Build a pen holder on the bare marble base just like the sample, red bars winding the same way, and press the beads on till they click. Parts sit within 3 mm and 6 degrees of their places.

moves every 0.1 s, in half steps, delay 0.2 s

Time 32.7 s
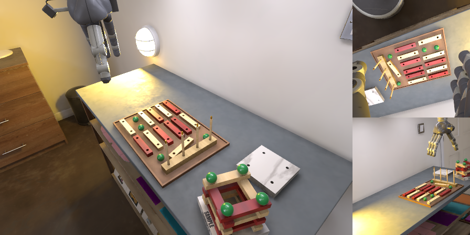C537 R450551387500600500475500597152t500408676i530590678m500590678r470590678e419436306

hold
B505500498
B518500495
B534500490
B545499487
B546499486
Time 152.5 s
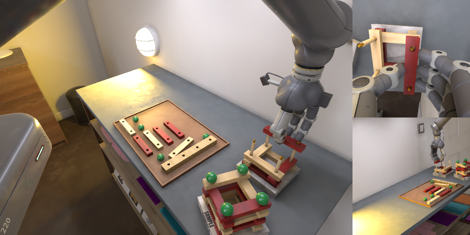C537 R574602357501600501579499561017t500478676i530519678m500518678r470518678e495482323

R500552500
R500542500
R502526499500500500500
R499514498
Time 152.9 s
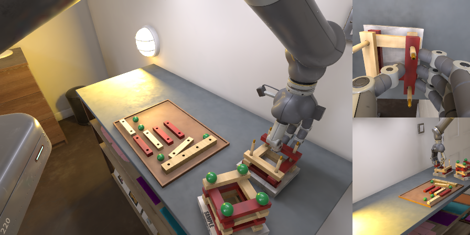C537 R574611357501600501579498562017t500478676i530519678m500518678r470518678e498487324

hold
hold
hold
hold
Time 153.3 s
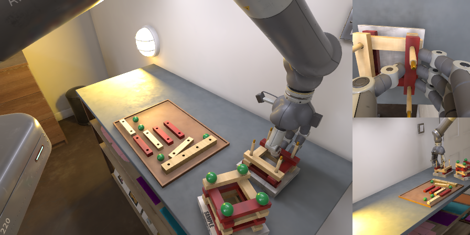C537 R574614357501600501579498562017t500478676i530519678m500518678r470518678e498489324

Rt500507498i500496499m500495499r500496499
Rt500501500i500499500m500499500r500499500
Rt500499500i500501500m500501500r500501500
Rt500498500i500503500m500503500r500503500
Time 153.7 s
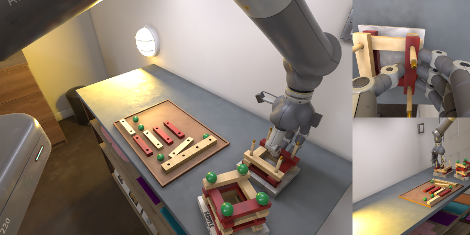C537 R574614357501600501579498562018t500477676i530519679m500519679r470518679e498489324

Rt500497500i500503500m500503500r500503500
hold
Rt500499500i500502500m500503500r500503500
Rm500502499
R500494500
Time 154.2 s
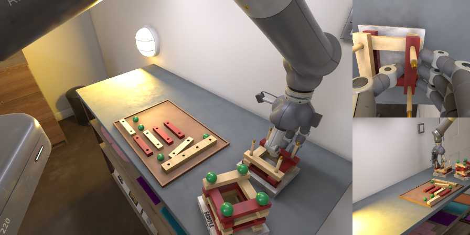C537 R574614357501600501579498562026t500474676i530523679m500523679r470522679e498489324

R500478500i500500499
R500456500
R500430500e479462501
R496420501
R488432508
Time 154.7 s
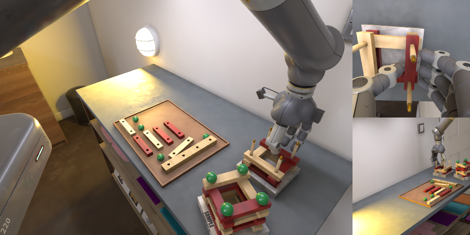C537 R574607357502600501579498562026t500474676i530523678m500524678r470523679e496483324

R475452513m500499500
R454470527
R433484539499502503500
R419498546
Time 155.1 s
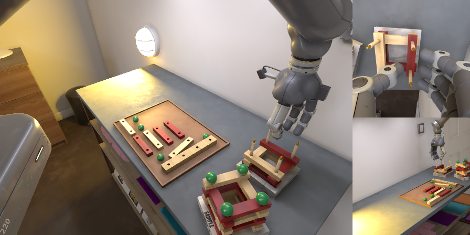C537 R570594360502600501579498562026t500474676i530523678m500523678r470523679e490474324

R414508550
R412514550
R410518551498502501500
R410524551
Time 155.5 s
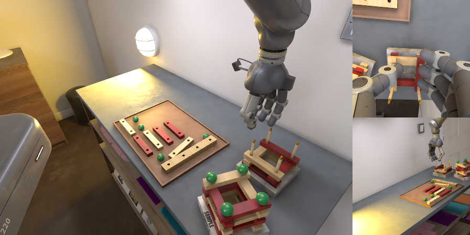C537 R552594370501600501579499561025t500474676i530523678m500523678r470523679e480467329

R412526550
R413526548
R413526548501502502500
R412530550
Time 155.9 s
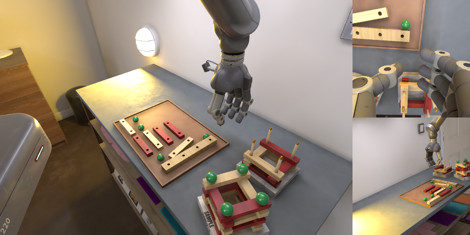C537 R532599381501600500580499560025t500474676i530523678m500523678r470523679e472465336

R414532550
R414532550
R415532547
R415532547500502500500
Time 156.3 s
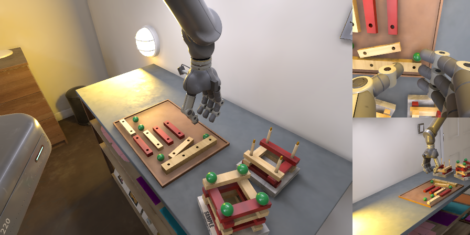C537 R513606392500600500581500559025t500474676i530523678m500523678r470523679e464466344

R424530542
R442524533
R465516521
R484506508
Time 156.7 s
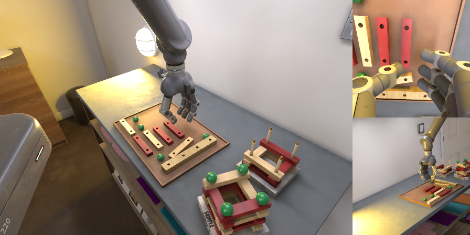C537 R496613402500600500581500559025t500474676i530523678m500523678r470523679e456468351

hold
hold
hold
hold
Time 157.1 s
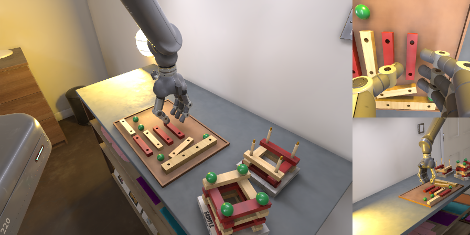C537 R492614404500600500581500559025t500474676i530523678m500523678r470523679e455469352

R502512499
R502526499
R502542499
R502550499
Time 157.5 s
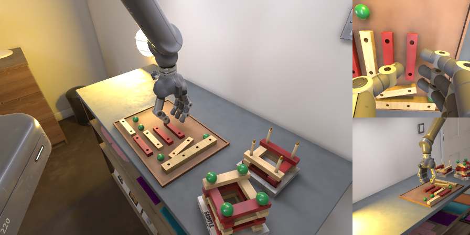C537 R493616404500600500581500559025t500474676i530523678m500523678r470523679e456471353

R502544499
R500528500
R499514498
hold
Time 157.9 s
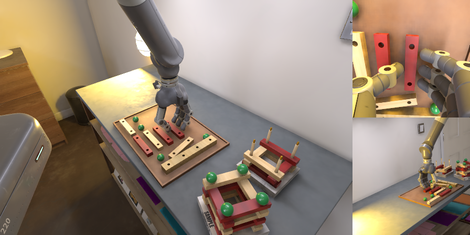C537 R493626404500600500581500559025t500474676i530523678m500523678r470523679e459477356

R500500500
hold
Rt500506499i500497500m500496500r500494499
Ri500496500
Rt500506499i500496500m500496500r500494499
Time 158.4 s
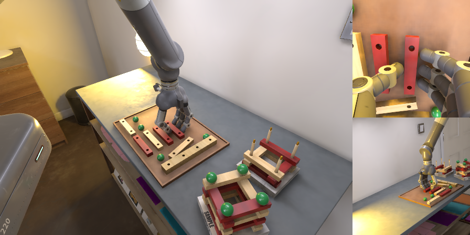C537 R493627404500600500581500559025t500474676i530523678m500523678r470523679e459477357

Rt500501500i500496500m500501500r500499500
Rt500504498i500499499m500499499r500498499
Rt500509497i500497499m500496499r500496499
R500496500t500513495i500496498m500494498r500494498
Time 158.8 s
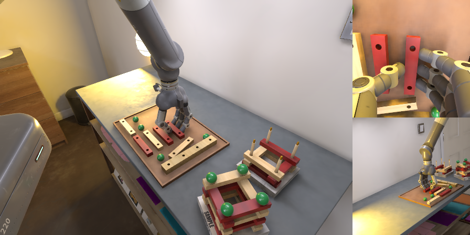C537 R493627404500600500581500559020t500477676i530520678m500520678r470519678e459477356

R500482500t500511496i500495498
R501464497499502503500t500511496i500494498m500494498r500493498
R516450490499514503500
R533446480499528503500
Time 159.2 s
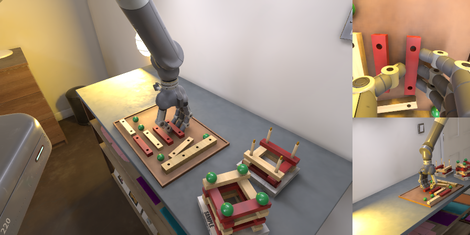C537 R493624404500600500581500558018t500479675i530520678m500520678r470519678e458475355

R555444464498540505500
R574446453496546506500
R583450447498550507500
R587454446498550507500
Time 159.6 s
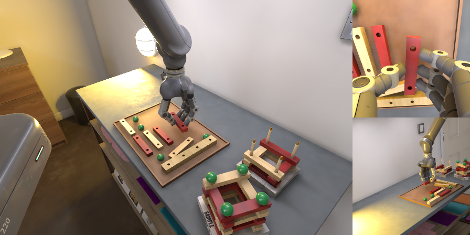C537 R502612398497600499593503538018t500479675i530520678m500520678r470519678e461468349

R586458442498550507500
R588460443500550506500
R588464443500550506500e533504478
R590466443500550506500
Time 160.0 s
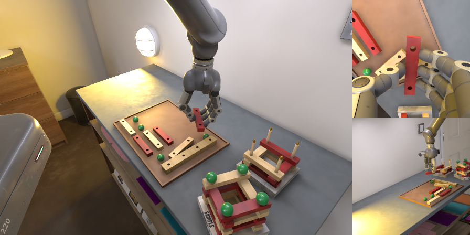C537 R521602386492600500600508500017t500479675i530520678m500520678r470519678e468466341

R590470443502550506500
R589472441502550506500
R591476438502550506500
R590480443504548505500
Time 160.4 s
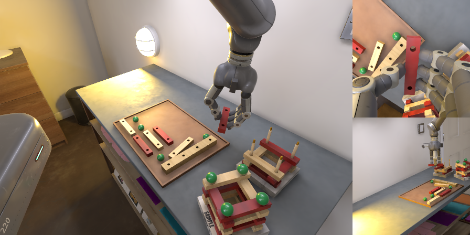C537 R541595373488599505592513462017t500479675i530520678m500520678r470519678e477469336

R588488443504548505500
R583496445503546503500
R560510460503534501500
R534520477503522501500
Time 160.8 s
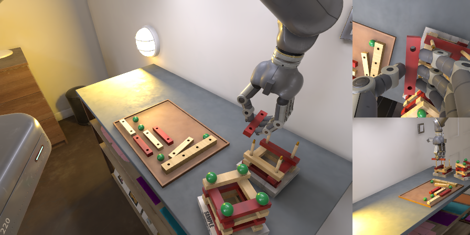C537 R560591360487598512570517431017t500479675i530520678m500520678r470519678e487475330

R514514491502512499500
R505504496
hold
hold
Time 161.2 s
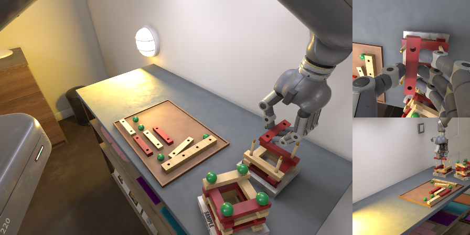C537 R567594356488598515559519422017t500479675i530520678m500520678r470519678e490478328

hold
R484502503498498501500
R468502507498496501500
R467502509
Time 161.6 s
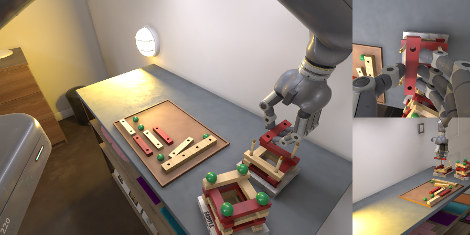C537 R567594356489598515560519422017t500479675i530520678m500520678r470519678e489478329

R475502509
R486504507
R493506505499500503500
R498506501
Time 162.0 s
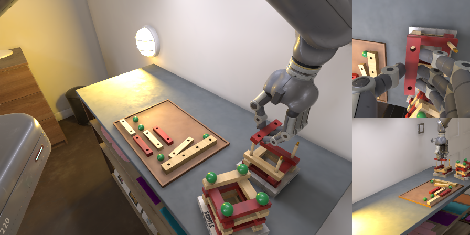C537 R561595358488598514561518423017t500479675i530520678m500520678r470519678e486475330

R501510497
R501512497
R503512497
R503512497
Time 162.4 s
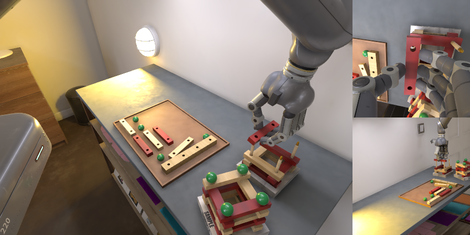C537 R560597358487598514561519423017t500479675i530520678m500520678r470519678e487476330

R499512498499500498500
R493510505488500491500
R491506512479500484500
R494502513485500486500
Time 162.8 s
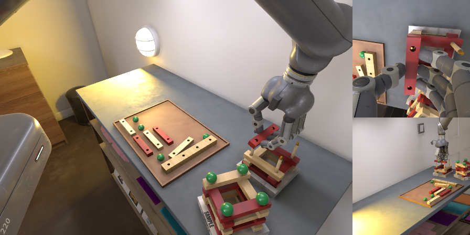C537 R561599357488599512561517422017t500479675i530520678m500520678r470519678e486477333

R497500503
hold
hold
hold
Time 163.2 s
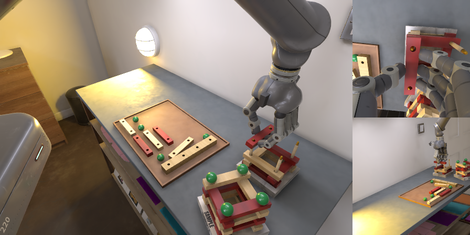C537 R560600359496600504561506421017t500479675i530520678m500520678r470519678e482476337

hold
R500498500
hold
R499500503
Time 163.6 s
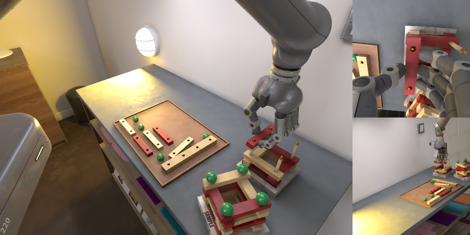C537 R560600359496600504561506421017t500479675i530520678m500520678r470519678e482476337

hold
Rt500510497r500493497
hold
R500504500497500497500
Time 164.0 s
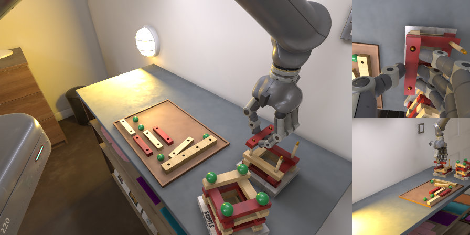C537 R559600359496600504561506421017t500479675i530520678m500520678r470519678e482476337

R500510500488498491500
R499522503488498491500
R499534503
R501540496499502498500
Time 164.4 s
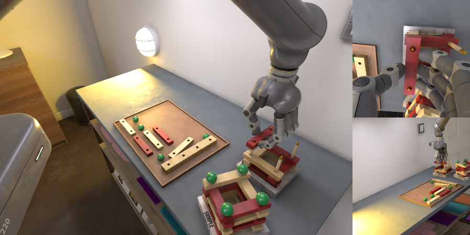C537 R560601359499600499562499422018t500479676i530520678m500519678r470519678e480478341

R501536496
R497526499502500499500
hold
hold
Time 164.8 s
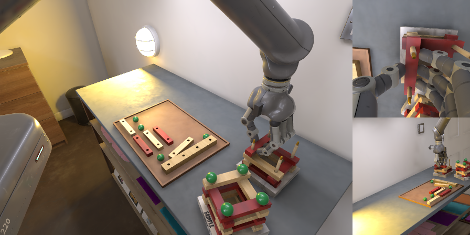C537 R559610359500600498562498421018t500479676i530520678m500519678r470519678e482482342

hold
R501500502
Rt500509497i500495498m500495499r500495498
Rt500504499i500498500m500498500r500498500
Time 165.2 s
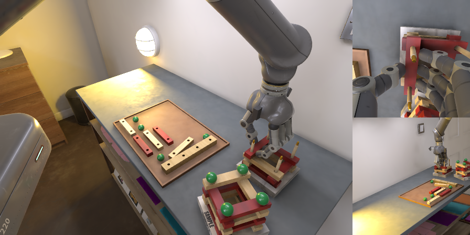C537 R559610359501600498562498421018t500479676i530520678m500519678r470519678e482482342

Rt500499500i500501500m500501500r500501500
Rt500498500i500502500m500502500r500502500
Rt500498500i500502500m500502500
Ri500502500
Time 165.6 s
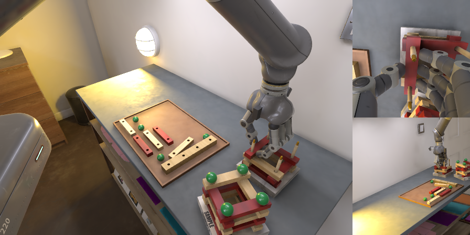C537 R560610359501600498562498421020t500477676i530521678m500520678r470520678e482482342

Ri500501500r500501500
R500486500t500499500
R500466500r500501500
R499444498502494499500t500499500m500501500r500501500
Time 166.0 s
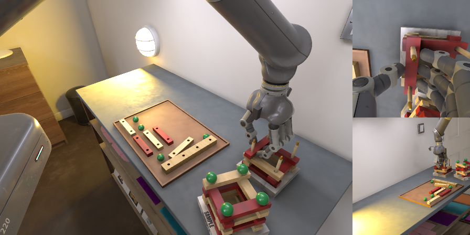C537 R560609359501600498562498421023t500476676i530523678m500522678r470521678e482481342

R497428499500486500500r500501500
R492426503500470500500
R486434507500450500500
R474444511498440501500
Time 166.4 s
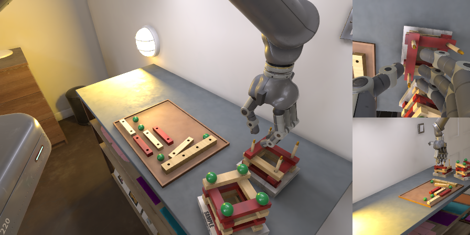C537 R559595360501600499571499430024t500475676i530523678m500523678r470522678e478472338

R465450515498440501500
R452460521501440502500
R447468525501440502500
R447478523498440501500
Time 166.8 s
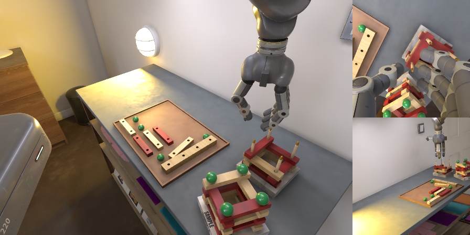C537 R551584363502600500595498469025t500475676i530523678m500523678r470523678e472462333

R443484524498440501500
R441488525499440503500
R441490525499440503500e476478492
R442496527501440502500e476480493
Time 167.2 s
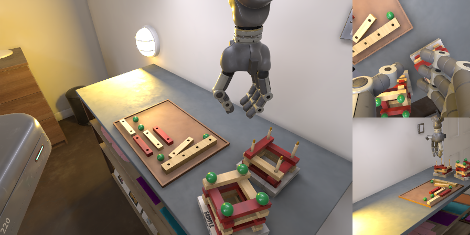C537 R539580368502600500599498515025t500475676i530523678m500523678r470523678e466455329

R440500528501440502500
R440502528500440500500
R439502526500440500500
R439504526498440501500
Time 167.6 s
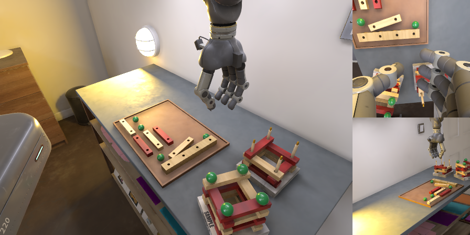C537 R525580374501600501581498558025t500475676i530523678m500523678r470523678e461450327

R441508525498440501500
R442508527501442502500
R441510525501442502500
R443512524500440500500
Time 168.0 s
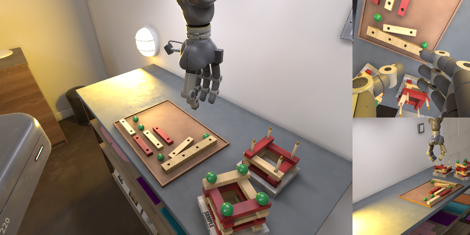C537 R512581380501600501546499589025t500475676i530523678m500523678r470523678e458448326

R442512527500440500500
R442512527498440501500
R441514525498440501500
R441516525501440502500
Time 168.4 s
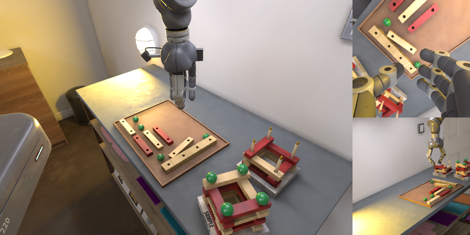C537 R499584386501600500501500600025t500475676i530523678m500523678r470523678e457448326

R441518525501440502500
R444518526500440500500
R444518526500440500500
R443520524500440500500
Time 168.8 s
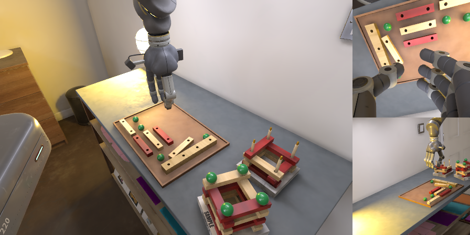C537 R486588392500600500456500590025t500475676i530523678m500523678r470523678e456449328

R443522524500440500500
R445522524500442500500
R445524524500442500500
R445524526501440502500e498516524
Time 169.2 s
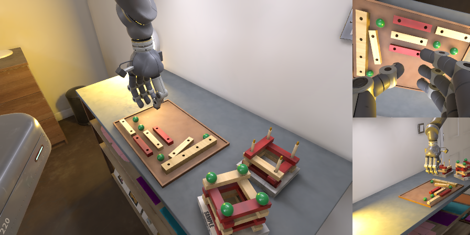C537 R474592397500600500420500561025t500475676i530523678m500523678r470523678e456451332

R445526526501440502500
R447528523500440500500
R447530523500440500500
R449532522502440499500
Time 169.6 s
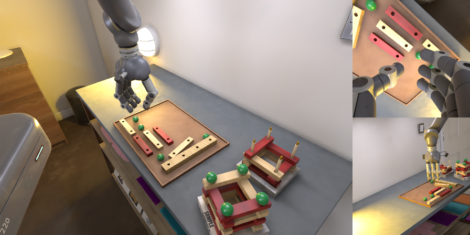C537 R462598403500600499402500518025t500475676i530523678m500523678r470523678e456455338

R449534522502440499500
R452536521500440500500
R456540520500440500500
R467544514502448499500
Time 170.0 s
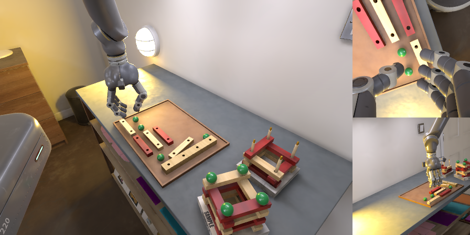C537 R450606408500600499404500472025t500475676i530523678m500523678r470523678e457461345

R477542508503456501500
R489526504501472502500
hold
hold
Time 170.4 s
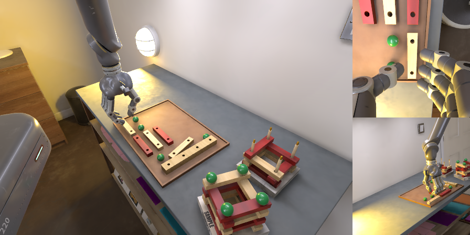C537 R445614410500600500419500442025t500475676i530523678m500523678r470523678e458468350

hold
hold
hold
R501500497
hold
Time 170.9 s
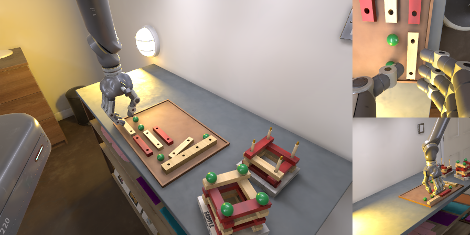C537 R445614410500600500419500442025t500475676i530523678m500523678r470523678e458468350

hold
hold
R500510500
R502524499
R502542499
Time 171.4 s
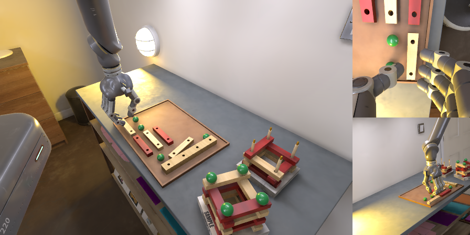C537 R445615410500600500419500442025t500475676i530523678m500523678r470523678e458468350

R500550500
R499544498
R499528498
R502514499501498497500
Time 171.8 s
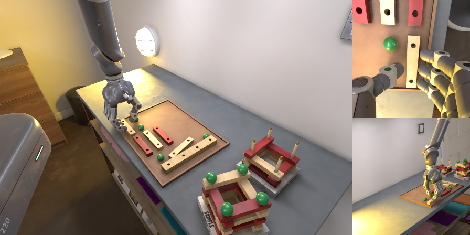C537 R445624410499600500419499442025t500475676i530523678m500523678r470523678e459475355

R500504500
hold
hold
Rt500505500i500496500m500496500r500496500
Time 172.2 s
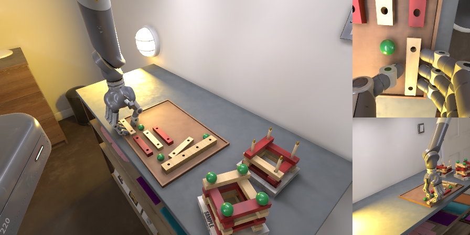C537 R445627410501600500419501441024t500475676i530523678m500523678r470523678e458476356

Rt500506500i500495500m500495500r500495500
Rm500495500r500495500
Rt500502499i500499500m500499500r500499500
Rt500506498i500498499m500498499r500498499
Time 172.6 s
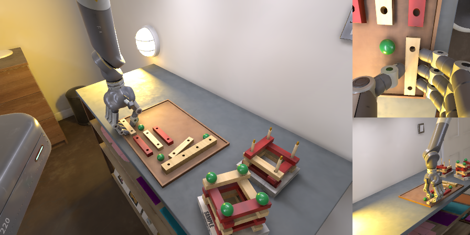C537 R445627410501600500419501441019t500478677i530520678m500520679r470520679e458475356

Rt500510496i500496498m500496498r500496498
R500498500t500513495i500494498m500494498r500494498
R500482500t500512495m500494498r500494498
R504466499500502500500i500494498m500493498r500493498
R514458491500508500500
